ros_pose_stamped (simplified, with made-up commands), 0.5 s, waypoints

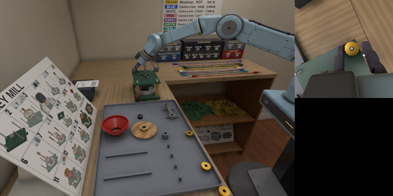R 859 -163 118, 62 -1 -79, -2 -100 0, 36. Camera 710 713 451, 8 -86 -50, -100 -9 0
pose: {position: {x: 0.8594, y: -0.1626, z: 0.1177}, orientation: {x: 0.945, y: -0.009, z: 0.326, w: 0.002}}
gripper: {position: 0.0365}

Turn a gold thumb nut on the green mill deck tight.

pose: {position: {x: 0.8534, y: -0.1667, z: 0.1177}, orientation: {x: 0.921, y: 0.208, z: 0.321, w: -0.074}}
gripper: {position: 0.0216}
